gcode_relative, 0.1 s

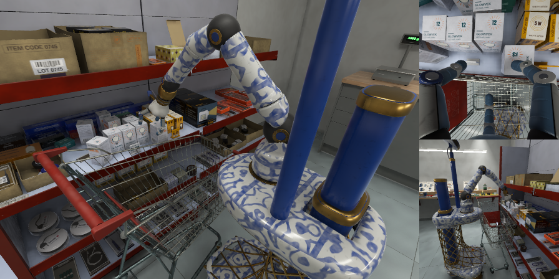R 625 137 945, 46 13 -88, -38 -86 -34, 90, tips 0 -53 147, 46 26 147, -46 27 147. Base. Camera -211 607 1413, 60 -62 -50, -70 -71 5

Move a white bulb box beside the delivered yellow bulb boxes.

G91 G1 X-7.3 Y-15.7 Z5.9 A-1.5 B-2.8 C-0.5 S95.1
